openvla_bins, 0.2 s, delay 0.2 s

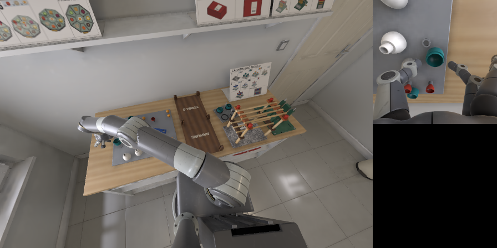R -542 120 939, -2 42 91, -99 15 -9, 63, tips 0 -45 176, 30 124 157, 0 42 178, -30 124 157. Base. Head -5 57. Camera 922, 0 -54 -84

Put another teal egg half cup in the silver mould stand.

128 132 133 128 128 128 107 128 128 128 128 128 128 128 128 128 128 128 128 128 128 128 128 128
